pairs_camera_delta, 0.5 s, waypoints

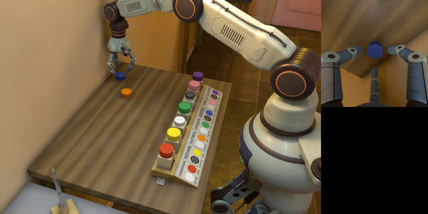R -175 -170 1298, -4 79 61, -99 -9 6, 62, tips 0 -39 146, 34 20 146, -34 20 147. Base. Camera 1570, 4 -79 -61

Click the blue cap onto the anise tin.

position x=-1 y=+16 z=+12 rotation rx=+0.2 ry=-0.3 rz=+0.1 grip=-10 thumb thumb_x=+0 thumb_y=+4 thumb_z=+0 index index_x=-5 index_y=-3 index_z=+0 middle middle_x=+4 middle_y=-3 middle_z=+0 | base forward=+0 left=+0 turn_left=+0.0
